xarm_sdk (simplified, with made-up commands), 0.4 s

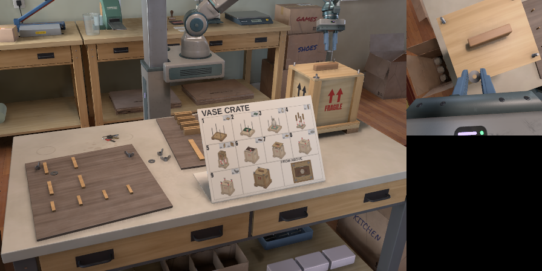R 526 -454 327, -11 -38 -92, -97 26 1, 23. Base. Camera -598 -1981 776, 30 85 -44, 94 -33 1
arm.set_servo_cartesian([526.4, -454.3, 327.4, 179.3, -23.3, -104.7])
arm.set_gripper_position(181)
base.move(0.0, 0.0, 0.0)

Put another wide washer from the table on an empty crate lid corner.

arm.set_servo_cartesian([559.8, -450.0, 327.1, 179.7, -23.4, -104.8])
arm.set_gripper_position(143)
